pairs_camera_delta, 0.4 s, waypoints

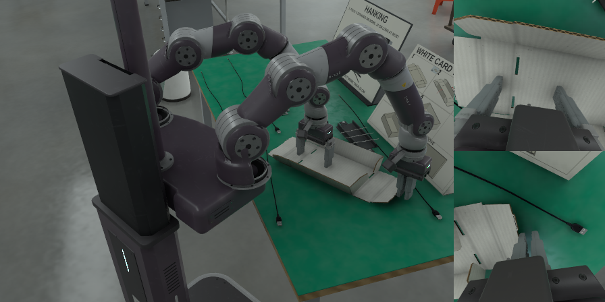R 484 113 1213, 9 84 54, 72 32 -62, 11. L 274 17 1400, 8 82 57, 71 36 -61, 94. Base. Camera 838, -7 -82 -56

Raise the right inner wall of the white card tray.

R: position x=-6 y=-14 z=-2 rotation rx=+0.6 ry=-0.2 rz=+0.2 grip=+1 | L: position x=-2 y=+13 z=+8 rotation rx=-0.1 ry=+0.6 rz=+0.7 grip=+1 | base forward=+0 left=+0 turn_left=+0.0
